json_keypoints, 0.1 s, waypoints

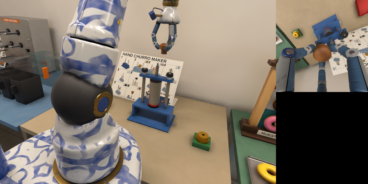R 523 -33 387, -1 0 -100, 83 56 -1, 36, tips 0 -26 145, 23 14 146, -22 13 146. Base. Camera -162 -204 511, 83 34 -44, 40 -91 5
{"arm": {"points": [524.4, -33.3, 507.4, 500.4, -48.6, 387.6, 546.4, -17.4, 387.2], "thumb": [0.0, -25.6, 145.2], "index": [22.6, 14.0, 146.0], "middle": [-21.8, 12.6, 146.3]}, "base": [0.0, 0.0, 0.000]}

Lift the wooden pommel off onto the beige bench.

{"arm": {"points": [457.8, -93.5, 412.5, 435.8, -93.4, 292.7, 477.1, -92.7, 292.3], "thumb": [0.0, 13.2, 119.3], "index": [-23.6, -13.7, 101.8], "middle": [24.0, -13.9, 101.1]}, "base": [0.4, -0.1, 0.000]}
